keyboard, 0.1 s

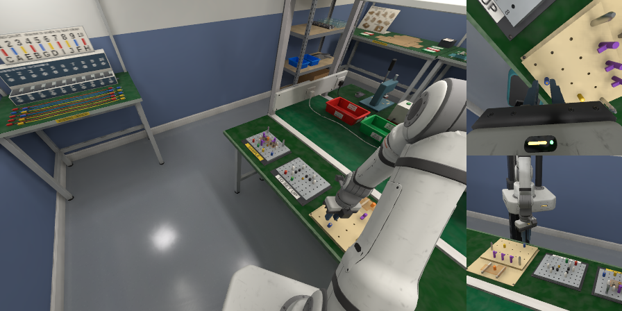R 398 725 356, -1 100 0, 100 1 1, 23. Base. Camera 1551, 0 72 70, 100 0 0

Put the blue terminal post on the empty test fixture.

> d1 f5 s2
